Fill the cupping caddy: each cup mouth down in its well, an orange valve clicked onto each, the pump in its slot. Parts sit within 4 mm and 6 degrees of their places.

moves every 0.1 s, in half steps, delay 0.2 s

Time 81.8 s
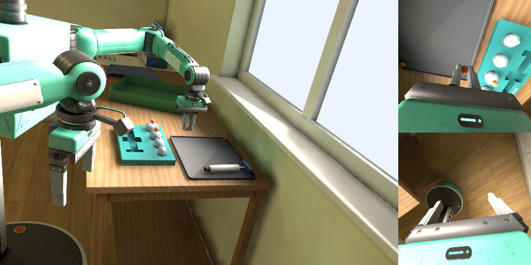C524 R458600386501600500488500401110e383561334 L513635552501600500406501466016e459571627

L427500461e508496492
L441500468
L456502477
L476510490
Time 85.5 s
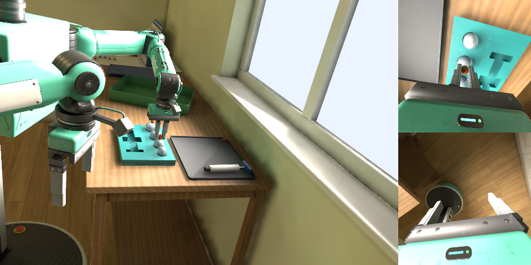C524 R457600386501600500488500401110e383561334 L489643539500600500406500466016e461574626

L497510503
L497500503
L497498503
L497498503500500500510
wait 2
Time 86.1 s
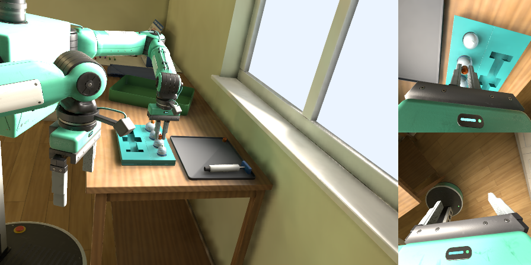C524 R458600386500600500488500401110e383561334 L489643539500600500406500466017e461574626

hold
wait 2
L498480501
L498464501e500482500
L504464505e498478501
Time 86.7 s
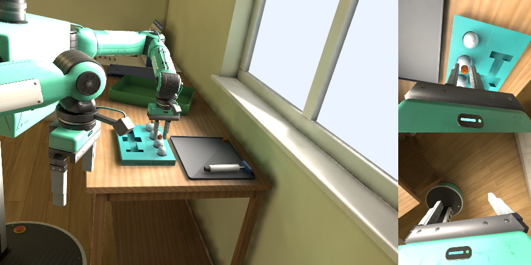C524 R458599386501600500488500401110e383561334 L489642539500600500406500466026e461574627

L516472513500498500497
L537484526498490501500
L555494538497476499500
L561500542494454496500
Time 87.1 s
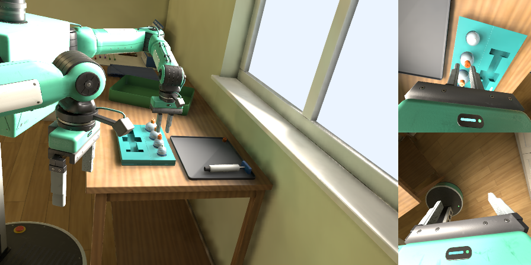C524 R458600386501600500488500401110e383561334 L492635541500600500406500465023e460571627

L561500542492434492500
L560500540492426492500
L563498541494422490500e488500512
L563498541495424489500e493498505
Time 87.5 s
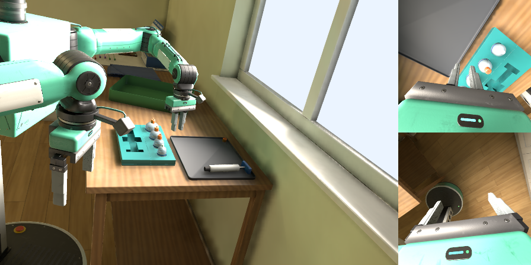C524 R458599386501600500488500401110e383561334 L505635550504600495427500432023e456572631

Re503498501 L561498542497424488500e499498503
L561500544497422488500e502504499
L564498545499422487500e507500495
L566502549502430488500e514500488
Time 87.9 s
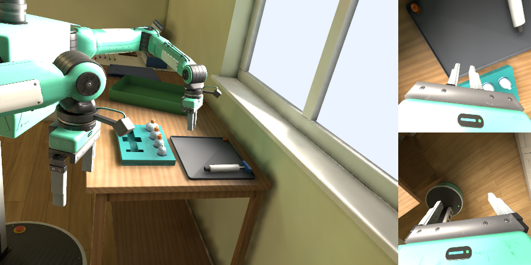C524 R458600386500600500488500401110e383561334 L517635557512599496470500405023e454572633

L573500552502438488500e517498484
L583504559501462493500
L590508567501486497500
L586514562
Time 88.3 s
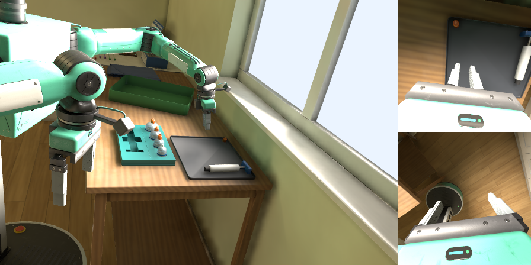C524 R458600386501600500488500401110e383561334 L535636570521598506527500404023e456572631

L574522554
L555530538
L537534526
L516530513
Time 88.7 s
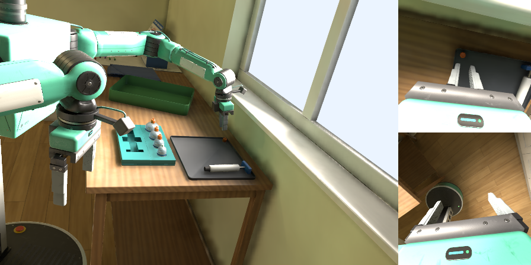C524 R458599386501600500488500401110e383561334 L553640582521598507530500405023e461574626

L504522505
L498510501
hold
hold
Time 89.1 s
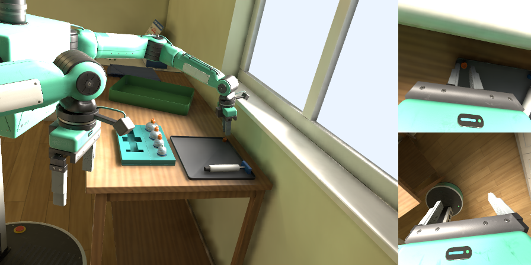C524 R458599386501600500488500401110e383561334 L557646585521598507529500404023e464577623

hold
Re502488499 L499510498e506496493
L499520498
L499530498
L498536501
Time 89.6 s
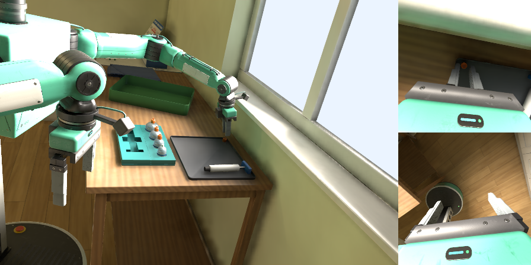C524 R458599386501600500488500401110e383560334 L557647585521598507529500404023e464577623

L500528500499500498500
L498518501
L498506501
hold
